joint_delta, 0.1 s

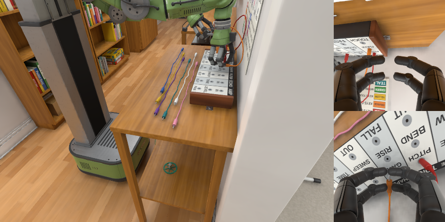R joints -19 66 -19 50 137 113 100, 685 -13 826, 11 -7 -99, 47 88 -1, 0, tips 19 -11 129, 18 5 129, -18 11 130, -18 -12 130. L joints 15 -33 72 67 41 -71 -98, 605 254 867, 75 -13 -64, 17 99 -1, 16, tips 18 16 131, 18 -16 131, -18 -16 130, -18 16 131. Torso joints 643. Base. Camera 689 -799 1183, -25 75 -61, 96 28 -4

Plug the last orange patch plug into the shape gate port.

R499484501539483534478500t500507496i500490494m500488493r500512493 L500500500500500500500501t500500500i500500500m500499500r500500500
